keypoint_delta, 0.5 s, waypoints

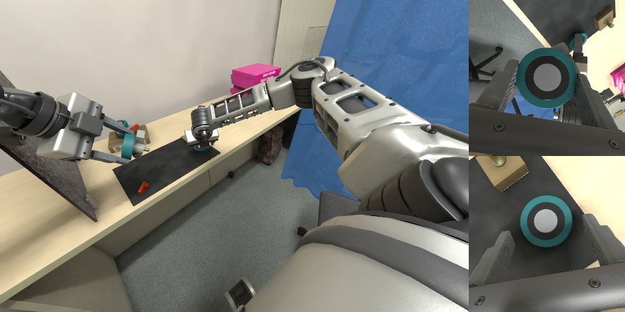R -135 394 513, -21 82 54, 93 0 37, 77. L -258 227 289, 30 82 50, -2 -51 86, 61. Base. Camera 440, 0 67 75, 100 0 0

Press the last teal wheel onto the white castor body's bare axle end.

R494524515 L500500500500505492500494509 B500500500
